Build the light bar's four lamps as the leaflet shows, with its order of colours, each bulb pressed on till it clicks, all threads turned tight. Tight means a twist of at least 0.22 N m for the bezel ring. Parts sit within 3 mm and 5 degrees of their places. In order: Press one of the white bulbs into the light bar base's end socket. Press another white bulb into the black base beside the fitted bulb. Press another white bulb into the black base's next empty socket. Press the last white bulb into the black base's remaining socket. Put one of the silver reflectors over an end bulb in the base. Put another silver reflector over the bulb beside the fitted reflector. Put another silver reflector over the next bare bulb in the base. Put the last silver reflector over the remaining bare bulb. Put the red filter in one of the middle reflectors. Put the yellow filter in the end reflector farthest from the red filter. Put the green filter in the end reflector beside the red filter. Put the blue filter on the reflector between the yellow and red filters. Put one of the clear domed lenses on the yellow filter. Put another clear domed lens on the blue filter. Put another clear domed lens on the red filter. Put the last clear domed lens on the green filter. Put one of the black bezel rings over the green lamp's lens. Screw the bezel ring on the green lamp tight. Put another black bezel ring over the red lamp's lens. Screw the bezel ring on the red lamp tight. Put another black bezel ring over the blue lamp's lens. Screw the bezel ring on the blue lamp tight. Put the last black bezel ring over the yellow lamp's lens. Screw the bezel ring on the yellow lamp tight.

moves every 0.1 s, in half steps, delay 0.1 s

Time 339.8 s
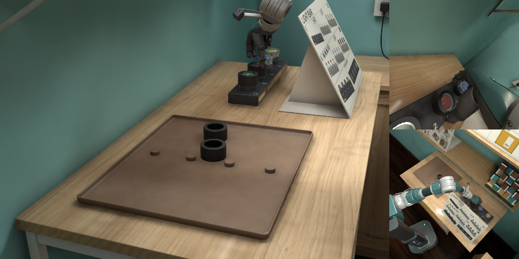C523 R542602624498599512479488597079t514497624i524590625m506591625r490540566l478539560e589487572

R510488487488492497500t501505500
R522506475478494494500t498504500
R517510479483496496500
R506502489493498499500t498501500
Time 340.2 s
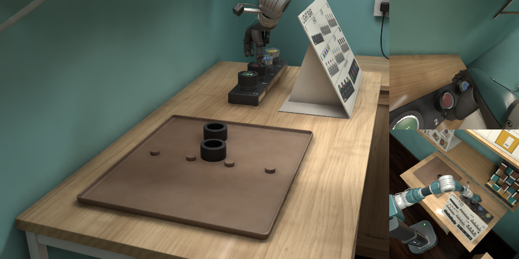C523 R543601621500600501474499597073t517503624i524590625m506591625r490540566l478539560e590484571

R502500495
hold
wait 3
R504498498
hold
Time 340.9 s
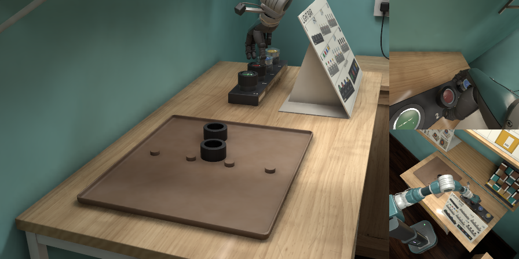C523 R544601621500600500474500597072t515503624i524590625m506591625r490540566l478539560e590483571

hold
R500500496
hold
R500502496
R503508497
R503516497
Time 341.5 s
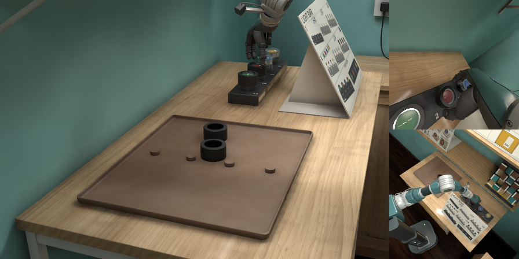C523 R544601621500600500474500597072t515503624i524590625m506591625r490540566l478539560e590484571

R503524497
R501526497
R501522497
R501512497
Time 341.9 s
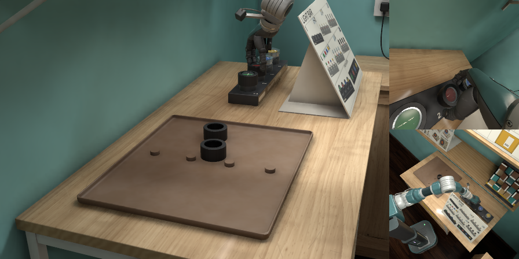C523 R544606621500600500474500597072t515503624i524590625m506591625r490540566l478539560e589488573

hold
hold
hold
Rt500506500i500495500m500495500
hold
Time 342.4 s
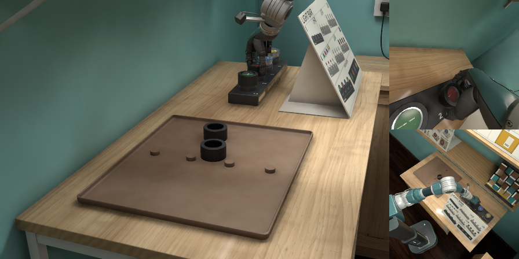C523 R544607621500600500474500597072t515503624i524590625m506591625r490540566l478539560e589488573

Rt500506500i500495500m500495500
Rt500505500i500495500m500495500
Rt500505500i500495500m500495500
Rt499500500i500495500m500495500
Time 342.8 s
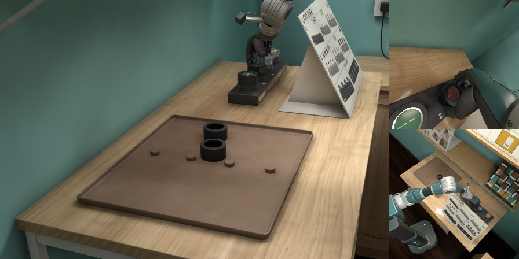C523 R544607621500600500474500597058t515510624i524583625m506583625r490540566l478539560e589488573

Rt500499500i500495500m500495500
Ri500495500m500495500
Ri500501500m500495500
R502500495t500506500i500499500m500499500
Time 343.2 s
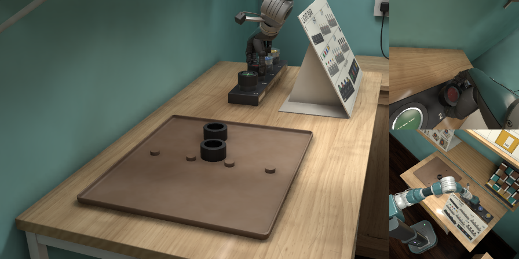C523 R544607621500600500474500597055t515509624i524579626m506578626r490540566l478539560e589488573

Rt500511499i500497499m500498499r500500498l501500498
Rt500512500i499495500m500497499r500500497
R501498497500516500500m500495499l501500497
R502498499500542500500t500511500i499493500m500493499r500500497
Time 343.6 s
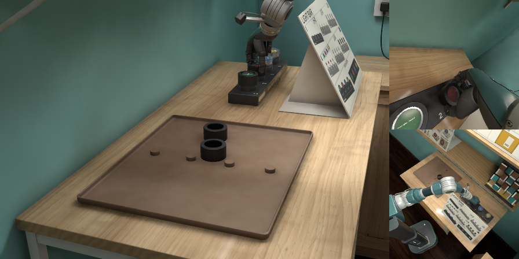C523 R544607621500600500478500597053t515511624i524579626m506579625r490540563l479539557e588488573

R504500498500562500500r500500497l501500497
R506500498500570500500t502512499m500494499
R505500496500556500500i500495499r500500497l500500498
R505500496499528498500t504512499l500500498
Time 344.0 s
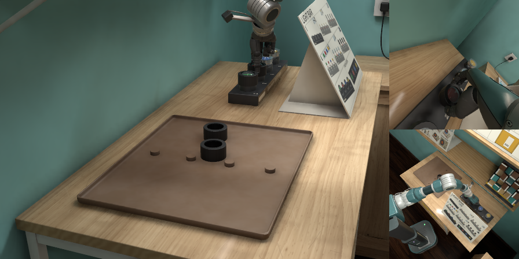C523 R544607621499600500520500598052t513511625i524578626m507579625r491540560l479539555e582491571

Ri499495499r499501497l500500498
hold
hold
R504498498502546499500t505517498i498492499m499491498r500501499l500501499
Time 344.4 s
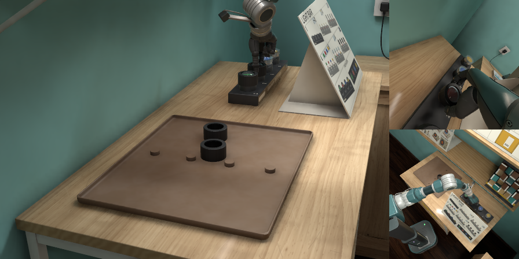C523 R544607621500600500523500597052t513511624i525578625m507579626r490541558l479539553e582491571

R504498498502584499500t505520498i498490499m499490498e478550510
R500500496500568500500t506521498r500501499l500501499
Rt509521498r500501499l500501499
Rt512521498
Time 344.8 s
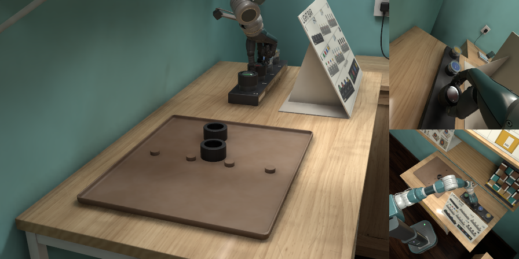C523 R544607621500600500559500581051t510512624i525578625m506578625r490542557l478541551e580497572

hold
Rt509516499i498493499m499493498r500501500l500501500
Rt503505500i499497500m500498500r500501500l500501500
Rt499499500i500501500m500501500r500499500l500499500
Rt500499500i500501500r500499500l500499500
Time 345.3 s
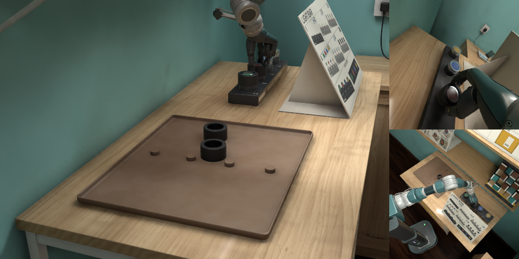C523 R545607621500600500559500581052t510511624i525578626m506578626r490543556l478542551e580497572

Rt500498500i500502500m500502500
Rt501498500i500502500m500503500
Rt502495500i500507500m500507500r500500502l501500501
Rt503496500i499507500m500507500r500498503l501498503
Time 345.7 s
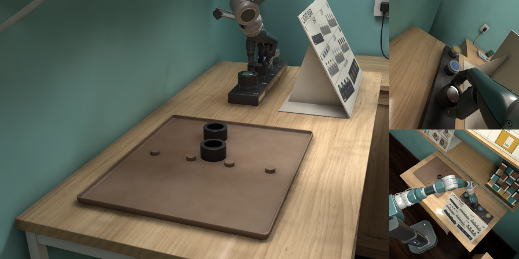C523 R545607621500600500560500580060t510507624i525582626m506582626r490542557l478541551e580497572

Rt504498500r500499505l501499505
Rt503500500
R501494497t502501500r500500503l500500502
R501480497i499500500r500500502l500500502
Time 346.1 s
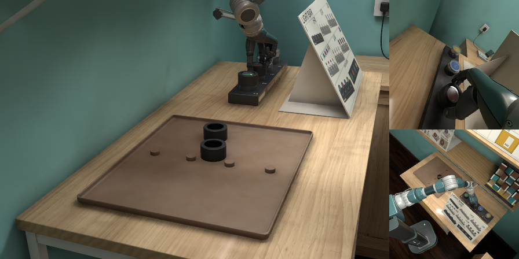C523 R544607621500600500560500580066t514506624i524587626m506587626r490540562l479539556e580497572

R502464495500498500500t501501500r500500502
R502456480500486500500r500500502l500500502
R501460458500474500500r500500502
R499472428501466502500r500500502l500500502
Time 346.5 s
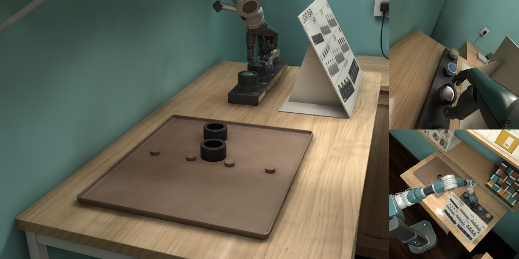C523 R544600617500600500552500585066t515506624i523587626m506587626r490540564l478539558e584490571

R497484408501464502500
R496496395500462500500l501500501
R495502393500462500500
R493506394500462500500
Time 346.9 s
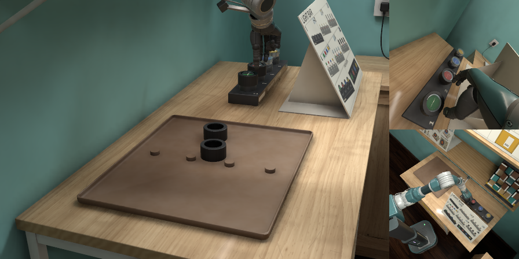C523 R544598597500600500527500596066t515506624i523587626m506587626r490540566l479539560e585481566

R491508395500462500500
R489510394500462500500e487506495
R484510393500462500500
R481510395498462501500
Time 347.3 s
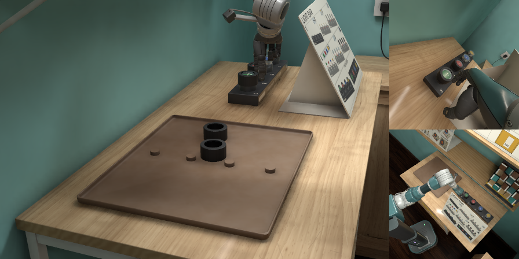C523 R541600575500600501500499600066t515506624i523587626m506587626r490540566l479539560e583481564

R478508398498462501500
R473508398500462500500
R468508401500462500500
R463510400500462500500
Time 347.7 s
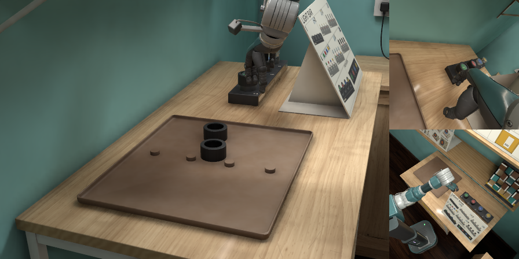C523 R535602554500600500473500596066t515506624i523587626m506587626r490540566l479539560e577486563

R460510402498462501500
R457510405498464501500
R453508407500464500500
R449508409500462500500
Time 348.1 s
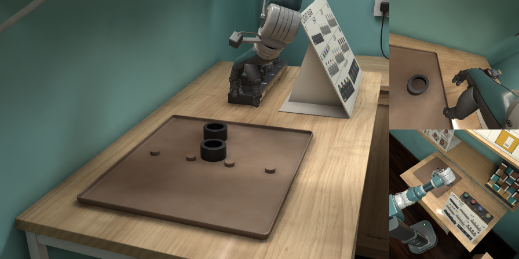C523 R526604534501600500448500585066t515506624i523587626m506587626r490540566l479539560e569496562

R446510410499462503500
R445512413499462503500
R446514415500462500500
R448520420500462500500
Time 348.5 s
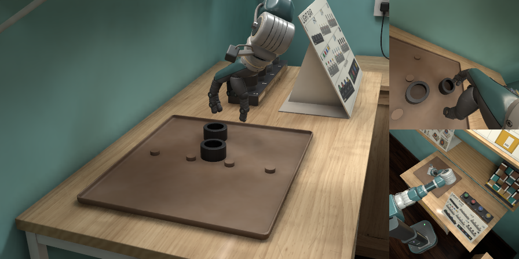C523 R514606516501600500427500568066t515506624i523587626m506587626r490540566l479539560e562510560

R454524429499464503500
R466530447499470503500
R481530467500478500500
R494520487500488500500
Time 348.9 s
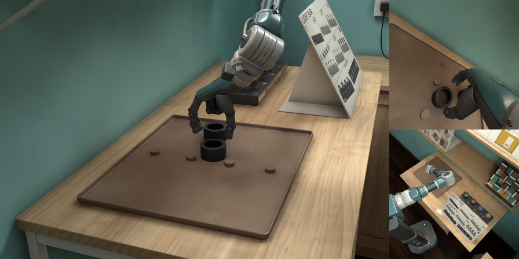C523 R506613505501600501414500550066t515506624i523587626m506587626r490540566l479539560e558523558

R501506497
hold
hold
hold
hold
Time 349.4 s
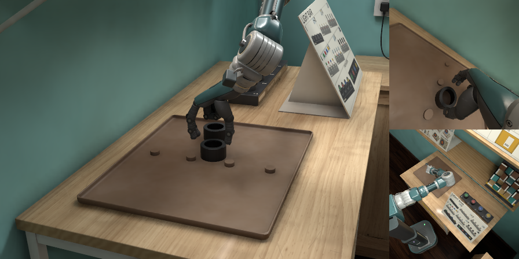C523 R506614504500600500413500549066t515506624i523587626m506587626r490540566l479539560e558524558

R503498501
R503496503
hold
R503498501
hold
R502500499
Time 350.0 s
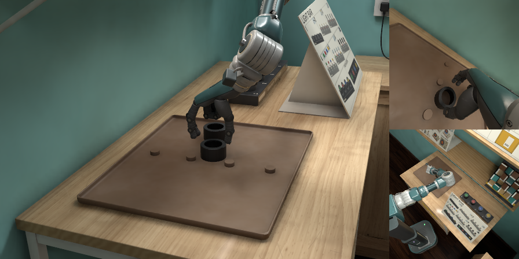C523 R506613505500600500413500549066t515506624i523587626m506587626r490540566l479539560e558523558

R506506498
R509514496
R507522497
R504526498
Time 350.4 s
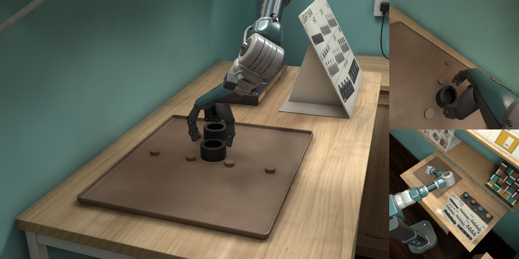C523 R507616504500600500413500549066t515506624i523587626m506587626r490540566l479539560e558525558

R503524501
R503518501
hold
hold
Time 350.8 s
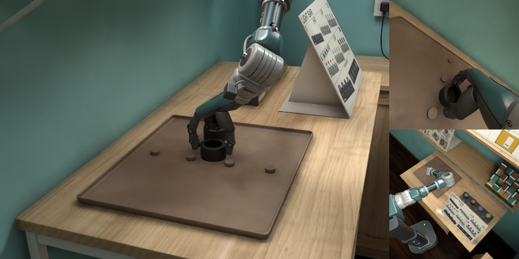C523 R507620504500600500413500549066t515506624i523587626m506587626r490540566l479539560e557528557

hold
Rt500503500i500498500m500497500
Rt500505500i500496500m500495500
Rt500505500m500495500
Rt500505500i500496500m500495500
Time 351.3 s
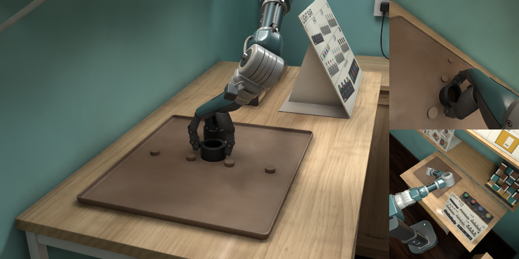C523 R507620504500600500413500549058t515510624i523584626m506583626r490540566l479539560e557528557

Rt500504500i500496500m500495500
Rt500504500i500495500m500495500
Rt500499500i500499500m500500499
Rt501508500i500498500m500496499l500500499
Rt501517498i500494499m500493498r500500497l500500497
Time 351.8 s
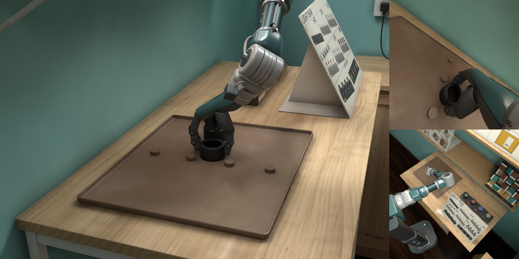C523 R507620504500600500413500549054t515511624i524581626m506580625r490540566l479539559e557528557

Rt502524497i499490499m500489498
Rr500500497l501500497
Rt501523496i499488498m500487497r500500497l501501498
Rt501522496l501501498
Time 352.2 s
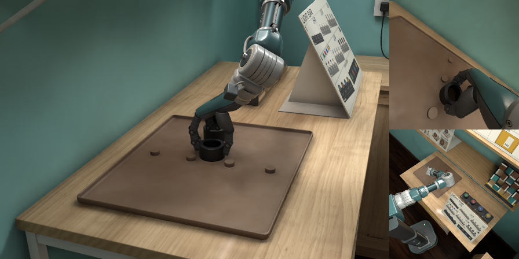C523 R507620504500600500413500549051t515514625i524581625m506580625r491540562l479540556e557528557

Rr499500497l500500498
hold
R504496500i499489499r500501497l500500498
R505480502500504500500
R505460507500508500500
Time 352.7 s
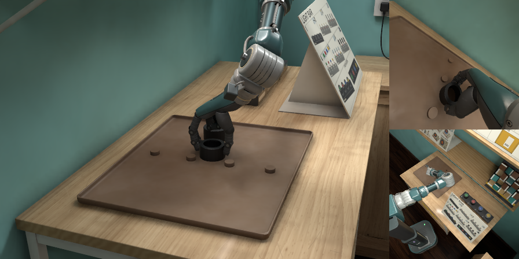C523 R507620504500600500413500549051t515513625i524580625m507579625r490541558l479540553e558527557

R507434517498512501500m499488498r499501498l500501498
R512420532498514501500
R519418555500516500500
R527428573502516499500r500502499l500501500
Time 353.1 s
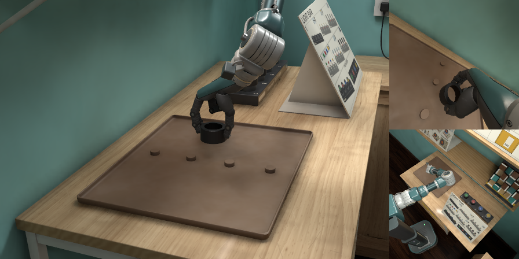C523 R508606509500600499418500557051t515513625i524580625m506579626r490542556l478541551e561512560

R532444589500518500500
R533458597500516500500
R533470601500516500500
R536478602500516500500
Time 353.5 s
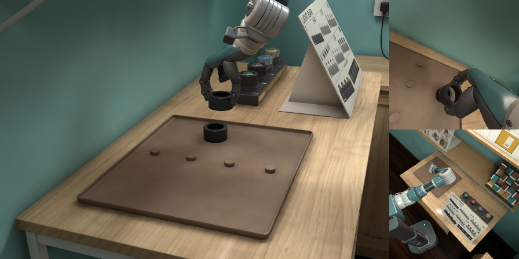C523 R514596527500600500425500566051t515513625i524580625m506579626r490543556l478542551e573491563

R536484602500516500500
R536488604501516497500
R535492605501518497500
R535496605502518499500
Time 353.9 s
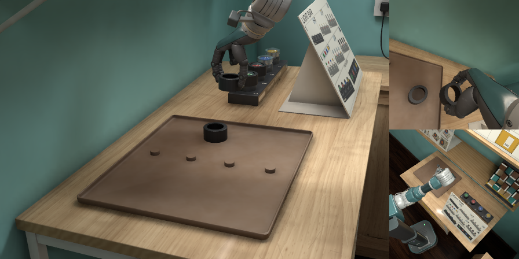C523 R521593549500600500433500574051t515513625i524580625m506579626r490543556l478542551e583481564

R534498603500516500500
R536500604500516500500
R536500604500516500500
R536498602502516499500
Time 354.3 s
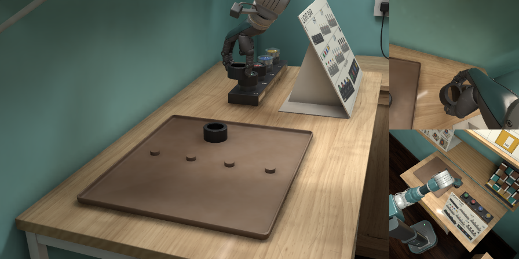C523 R528593571500600499443501582051t515513625i524580625m506579626r490543556l478542551e591477566

R534498603502516499500
R533500601502516499500
R534502599502516499500
R533506590500516500500
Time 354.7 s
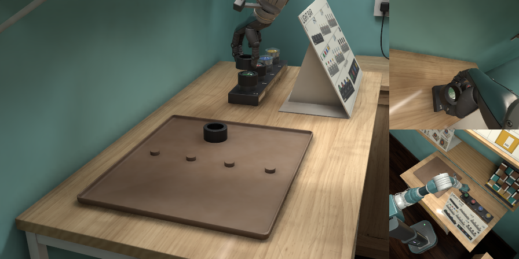C523 R535593593500600500453501588051t515513624i524580625m506579626r490543556l478542551e595476568

R524512570501514502500
R515516546503510501500
R509510520
R504502505
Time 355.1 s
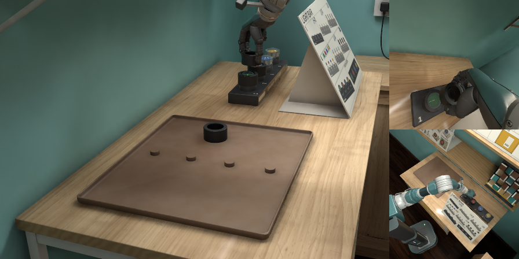C523 R539595607500600500460500592051t515513625i524580625m506579626r490543556l478542551e595478570

R501498497500500500500
hold
R500500496
hold
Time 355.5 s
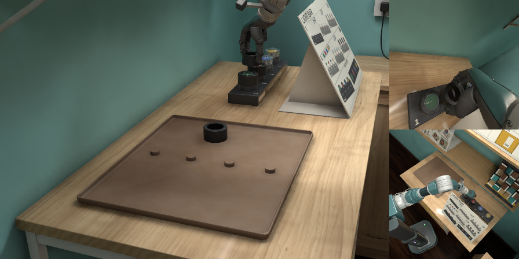C523 R539595607500600500460500592051t515513625i524580625m506579626r490543556l478542551e595478570

B494498500
B482495500
B469491500
B458487499
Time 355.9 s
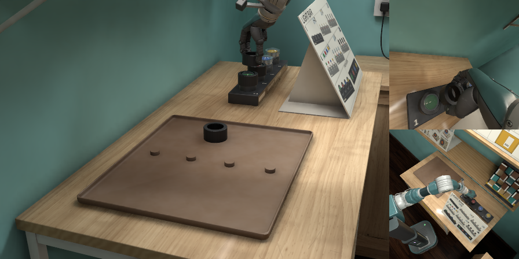C523 R540595610500600500460500592051t515513625i524580625m506579626r490543556l478542551e597479576

B451485499
B448484500
B450485500
B455486500
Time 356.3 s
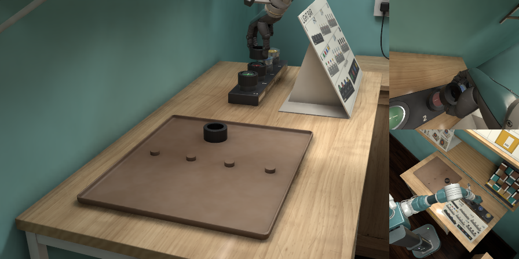C523 R548596631500600500460500592051t515513625i524580625m506579626r490543556l478542551e605478596

B463489500
B474492500
R499498494 B488496500
hold
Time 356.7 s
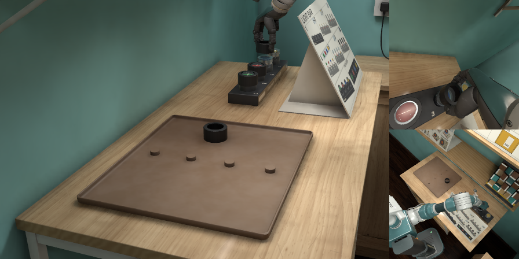C523 R554595645500600500460500592051t515513625i524580625m506579626r490543556l478542551e610478608

hold
hold
hold
hold
